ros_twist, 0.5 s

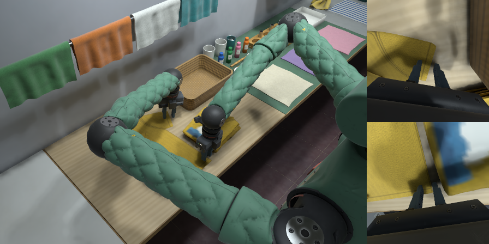R 545 -26 22, -1 8 -100, 4 -100 -8, 24. L 824 -77 21, 4 7 -100, -47 -88 -8, 30. Base. Camera 63 620 1027, 48 -51 -71, -71 -70 2

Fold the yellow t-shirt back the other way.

right_twist: {linear: {x: 0.000, y: 0.001, z: -0.008}, angular: {x: 0.00, y: 0.00, z: 0.00}}
right_gripper: {position: 0.021}
left_twist: {linear: {x: 0.001, y: 0.002, z: -0.009}, angular: {x: 0.00, y: 0.00, z: 0.00}}
left_gripper: {position: 0.026}
cmd_vel: {linear: {x: 0.000, y: 0.000}, angular: {z: 0.000}}
